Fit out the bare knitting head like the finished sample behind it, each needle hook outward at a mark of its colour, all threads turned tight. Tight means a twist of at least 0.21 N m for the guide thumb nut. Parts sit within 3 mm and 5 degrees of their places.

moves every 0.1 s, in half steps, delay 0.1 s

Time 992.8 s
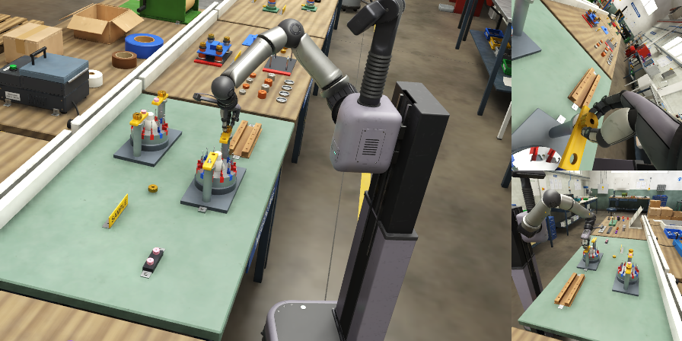C531 R502710665500600500537500593022t512522604i520557605m506557605r492536547e544632686

Rt505525491i498487496m499488495e505492492
Rt502512497i499494499m499494498
R500498498500498502500t500499500i500501500m500501500e508486485
R500498498500488502500t500498500i500502500m501502500e510486487
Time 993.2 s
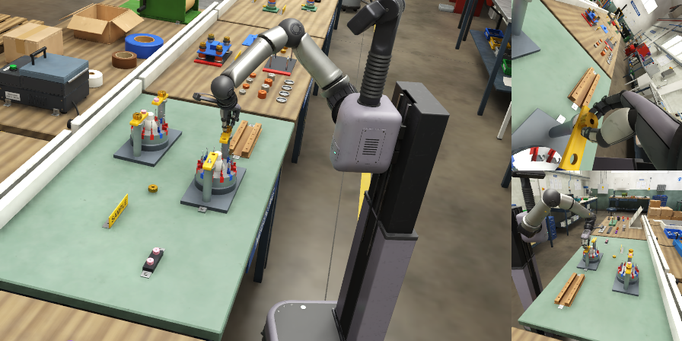C531 R502710665501600500538500593023t512522604i520557605m505557605r492536547e544632685

R500498498500452500500t500497500i500503500m501503500
R500498498500412500500t500497500i500504500m500504500
R502498500500384500500t500495500i500505500m500505500r500499503e543478547
R504498500500374500500t500496500i500503500m500503500r500499504e544492575
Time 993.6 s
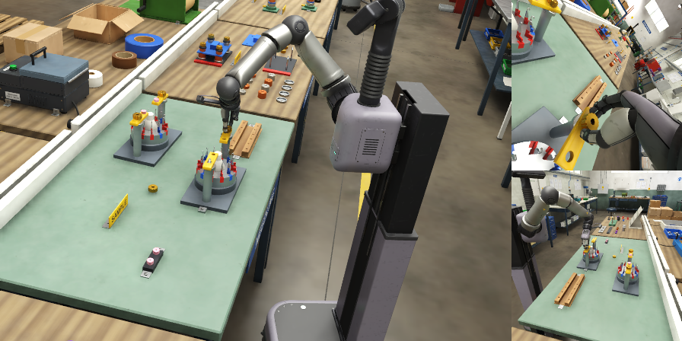C531 R502710665500600500512500599029t512518604i520560605m506561605r492536547e548628684

R502498498500374500500t500498500i500501500m500501500r500499504
R500498498500374500500r500499505e552512596
R500500496500374500500r500499504
R502498496500374500500r500499504
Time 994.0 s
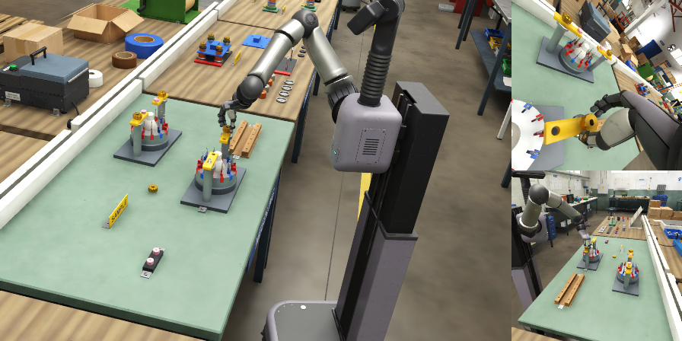C531 R502709665501600500437501578036t512515604i520563605m506563605r492535551e557627699

R502498498500374502500e565566620
R502498498500374502500e556608627
R500500498500380502500e546620610
R500500500502386500500e533610578
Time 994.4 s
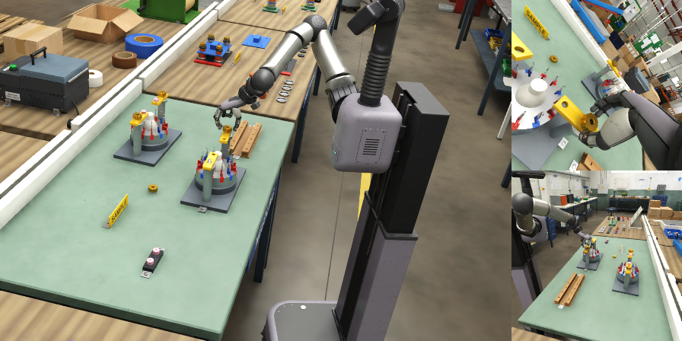C531 R502709665501600499400501509036t512515604i520563605m506563605r492534555e568638720

R498500498502390502500
R500500496500392502500
R500500498500392502500
R500498500500392500500
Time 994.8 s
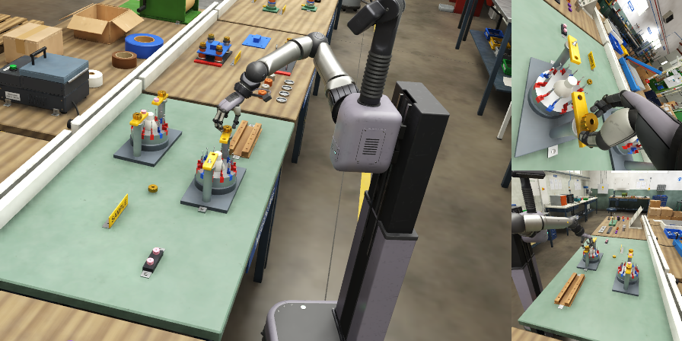C531 R502710665501600500419501442036t512515604i520563605m506563605r492534555e572655732

R500498500500388500500
R500498496500382500500
R500498496498376502500
R501498494498372502500e419492449
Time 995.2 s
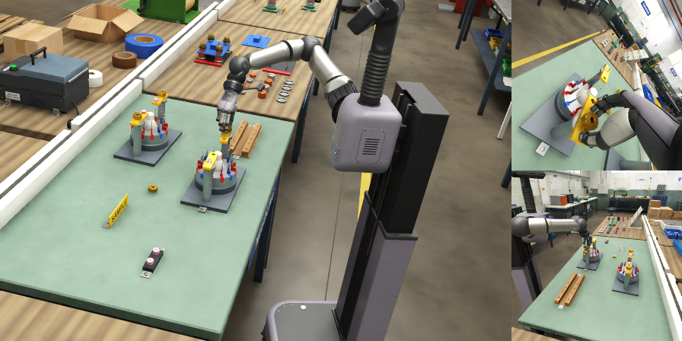C531 R502710666501600501475501403036t512515604i520563605m506563605r492534555e565657730

R500498496498372500500
R500498496500372500500
R500498496500372500500
R502498496500374500500
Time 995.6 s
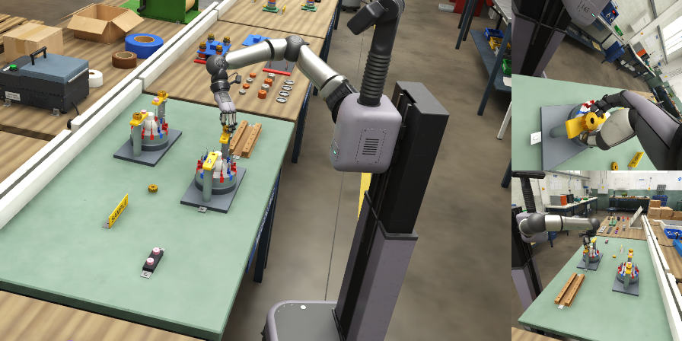C531 R502709665500600500552500415036t512515604i520563605m506563605r492534555e551656719

R502498496500374500500e443502431
R502498498500374500500
R502500498500380500500
R502498498500418500500
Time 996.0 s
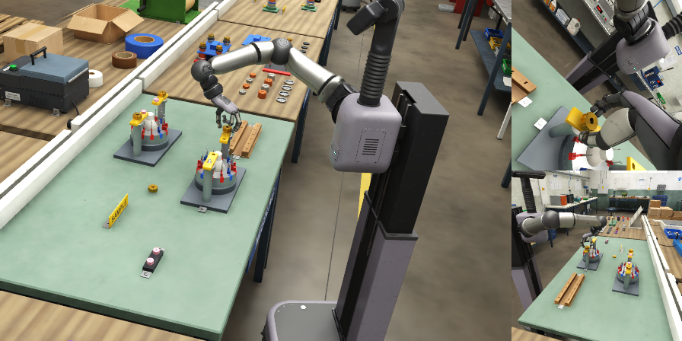C531 R502709665500600500598500479036t512515604i520563605m506563605r492534555e539655706

hold
hold
R502498500500498500500
hold
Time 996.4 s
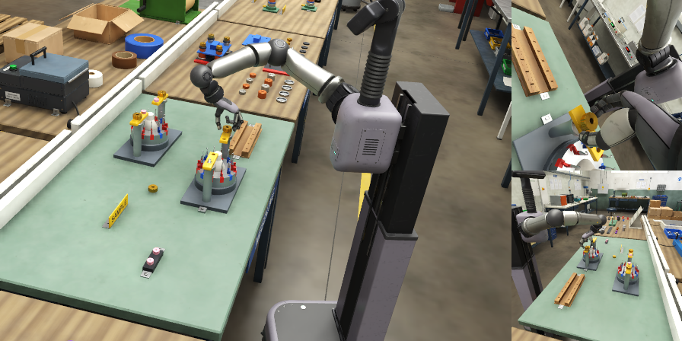C531 R502709665500600500599500515036t512515604i520563605m506563605r492534555e537654701

hold
Rt501504500i500496500m499495500
R502500498500502500500t501505500i500495500
Ri500495500m500495500
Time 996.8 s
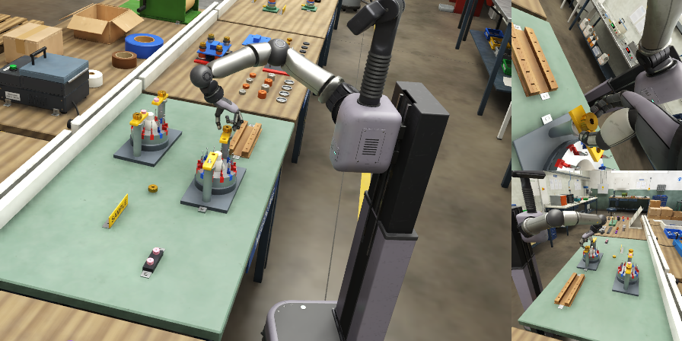C531 R502709665500600500599500515034t512516604i520562605m506562605r492534555e537654701

R502500498502504500500t500504500i500495500m500495500
R500498498502512500500t500504500i500494500m500499500
R500498498500524500500t500505499i499497499m500497499
R500500498500558502500t501515496i499493498m500492497r500501498
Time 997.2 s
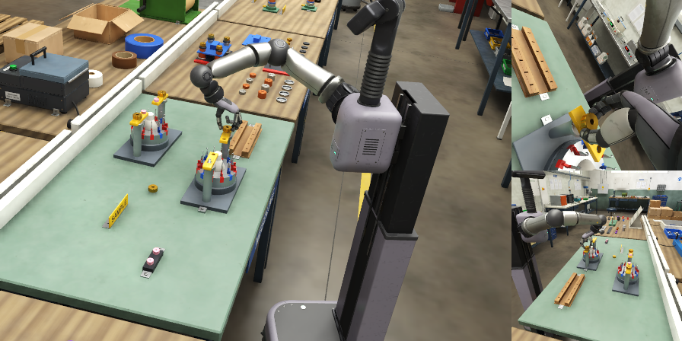C531 R502709665500600500599500512026t513519605i520557606m505558606r492534555e537654701

R500500498500592502500t502519494i498491497m500490496r500500497
R500498498500616500500
R502498498500624500500t503520494i498489497m499489496r500500498
R500498498500626500500t503521493i498488496m499488495r500500498e562510575
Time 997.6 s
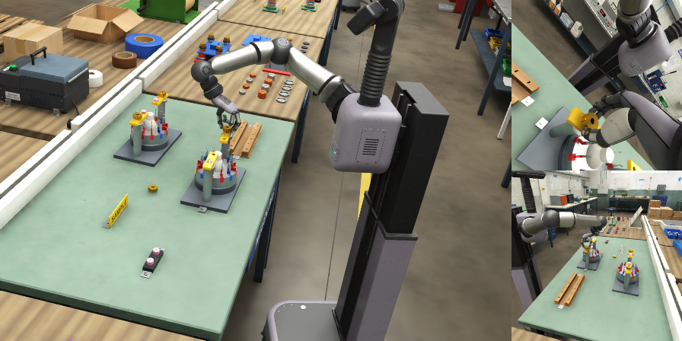C531 R502710665499600500593501463023t512522604i520557605m506558605r492534553e541655708

R500498498500626500500t504524492i498487496m499487495r500500498
R500498498498624500500t504525491i498486496r500500498
R500498498500624500500m500487495r500500498
R500498498500626500500r500500498
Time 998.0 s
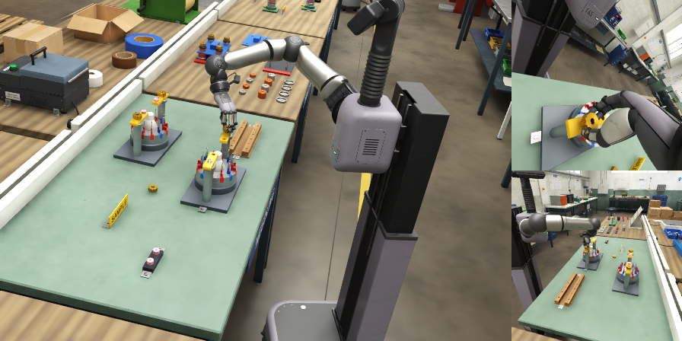C531 R502710665500600501539501408023t513522604i520557605m505557605r492534550e553656721

R500498498500624500500e579518551
R500498498498618502500
R500498498498614502500r500501499
R500498496498610502500
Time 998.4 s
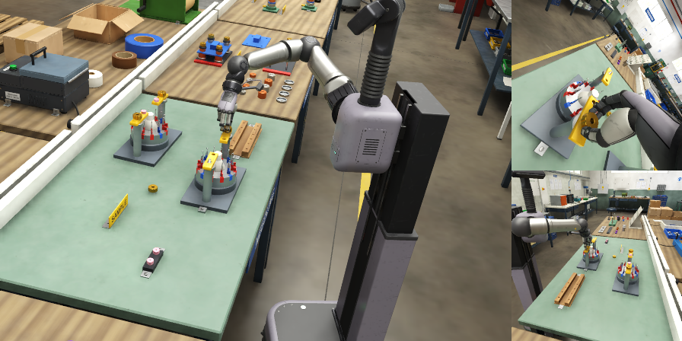C531 R502710665500600501463501407022t513522604i520557605m505557605r492534549e567659731

R500498496500606500500e520472498
R500498498500606500500e499484494
R498498498500612500500t503524491r500501499e475486485
R498498498500618502500
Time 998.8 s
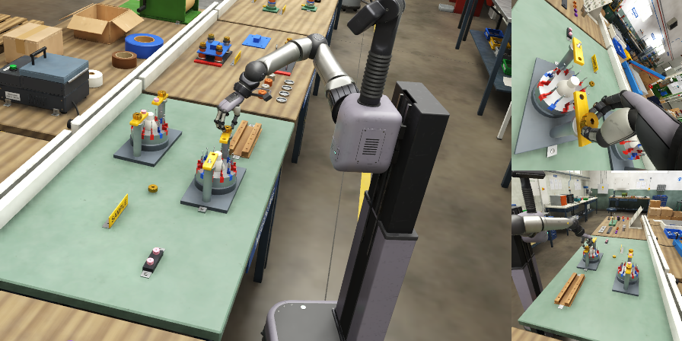C531 R502710665501600500417501444022t513522604i520557605m505557605r492535548e572655732

R498498498500624502500
R498498498500626502500e433420418
R498498498500626502500
R498498500500626502500
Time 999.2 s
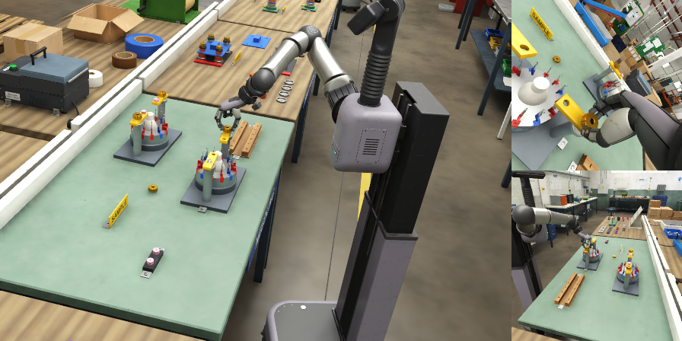C531 R502710665501600500403501524022t513522604i520557605m505557605r492536547e563645722

R500498500500626500500
R500498498500626500500
R500498498500626500500t503526490m500489495
R500498498500626500500
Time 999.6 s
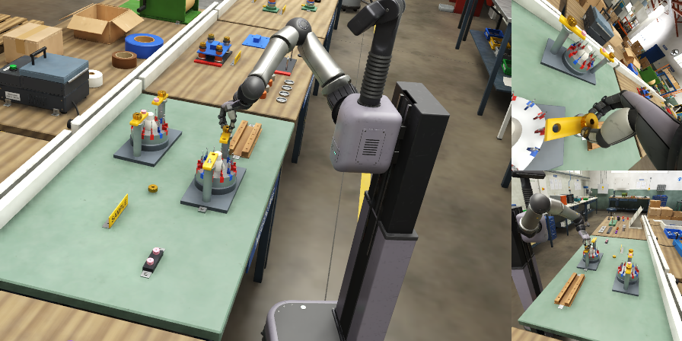C531 R502710665501600500450501586022t513521604i520556605m505556605r492536547e551636704

R502498498502624500500e467490422
R502498498502612500500e481480421
R500498498502572502500
R502498498500532502500
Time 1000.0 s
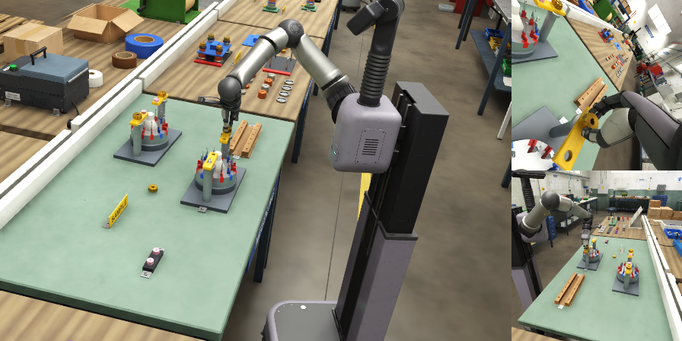C531 R502710665501600500524500597022t512522604i520556605m506557605r492536547e544633689

hold
hold
Rt505523492i498488496m499488496e505494492
R502498498500498500500t502511497i499495498m500495498
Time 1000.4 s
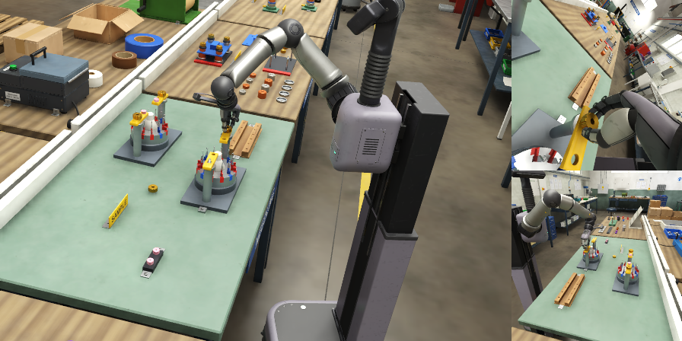C531 R502710665500600500538500592022t511522604i520556605m506557605r492536547e544633686

R502498498500496500500t500499500i500501500m500501500e508488485
R500498498500488500500t499498500i500501500m500502500e510486487
R500498498500452500500t500497500i500503500m500503500
R500498498500412500500t500497500i500504500m500504500e532476524
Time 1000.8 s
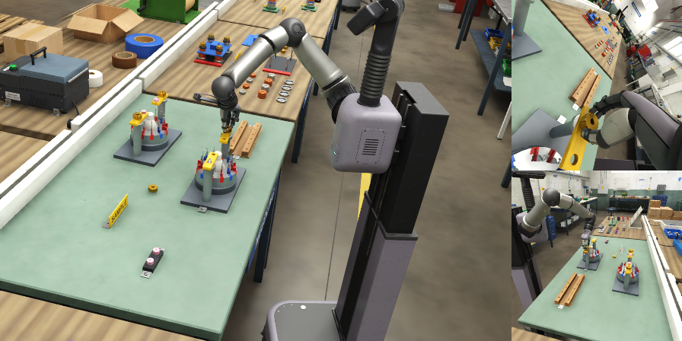C531 R502710665500600500535500594026t512520604i520558605m505559605r492536547e545631683

R502498498500384500500t500495500i500505500m500505500r500499503
R504498498500376500500t501497500i500503500m500502500r500498505e544490571
R504498498500374500500r500498505
R502498498500374500500r500499505e553514601
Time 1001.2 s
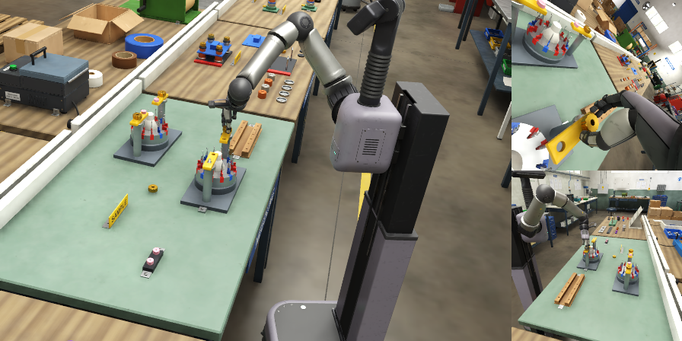C531 R502710665500600500482500598034t512516604i520562605m505563605r492535548e552627690

R500498498500374500500r500500504
R500498498500374500500
R502498498500374502500e563564618
R502498496500374502500e556606627
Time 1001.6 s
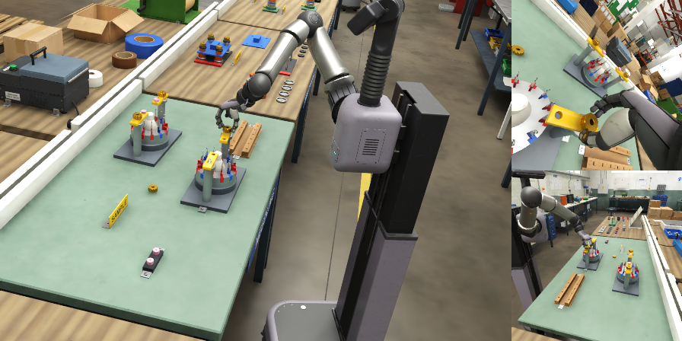C531 R502710665501600500412501547035t512515604i520563605m505563605r492534555e562630709

R500500498500382502500e546616608
R500500500502388500500e535606578
R498500498502392500500
R500498496500394502500e511568531
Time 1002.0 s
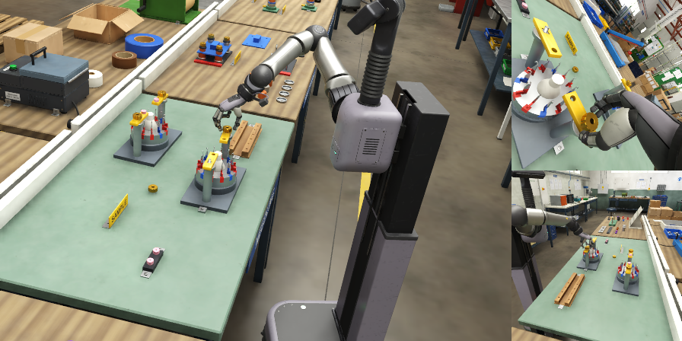C531 R502710665501600500404501473035t512515604i520563605m505563605r492534555e571649728

R500498498500394502500
R500500500500392502500
R498498500500388502500
R500500498500384500500
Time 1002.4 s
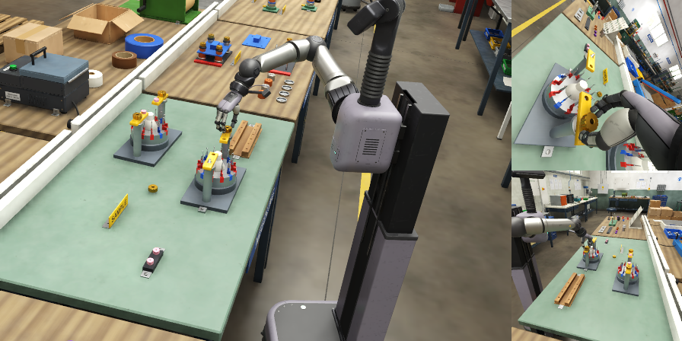C531 R502710665501600500441501419035t512515604i520563605m505563605r492534555e571658732

R500498496500378500500
R501498494498374500500
R501498494498372500500
R501498494498372500500e417496432
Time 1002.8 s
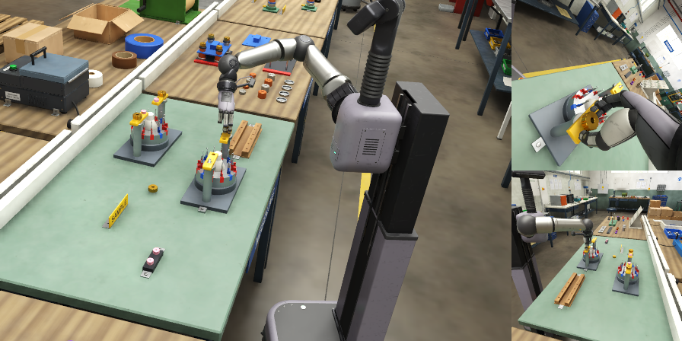C531 R502710666501600501512501401035t512515604i520563605m505563605r492534555e559656725

R502498496500372502500
R502498498500372500500
R502498498500372500500
R502498498500374500500
